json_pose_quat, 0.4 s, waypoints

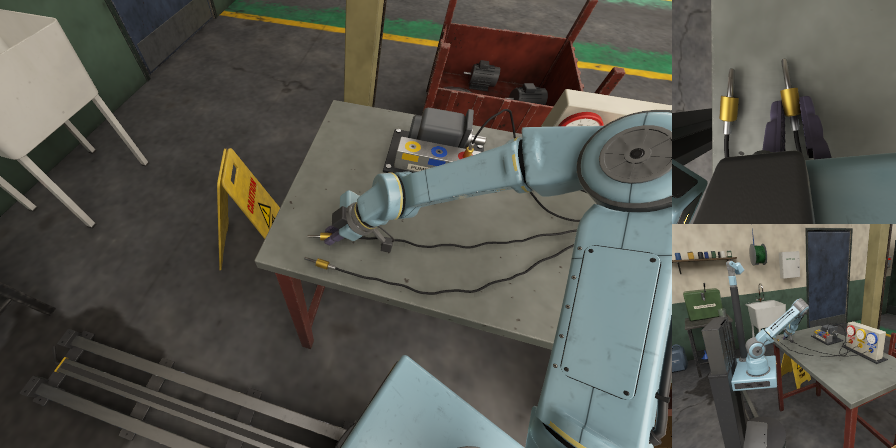R 272 471 15, -38 49 -78, 79 61 -1, 16. Base. Camera -5 230 617, 43 35 -83, 63 -77 0
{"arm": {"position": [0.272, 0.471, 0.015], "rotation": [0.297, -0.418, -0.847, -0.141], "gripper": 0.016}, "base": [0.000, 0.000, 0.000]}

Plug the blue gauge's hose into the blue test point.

{"arm": {"position": [0.298, 0.470, 0.084], "rotation": [0.173, -0.414, -0.890, -0.075], "gripper": 0.000}}
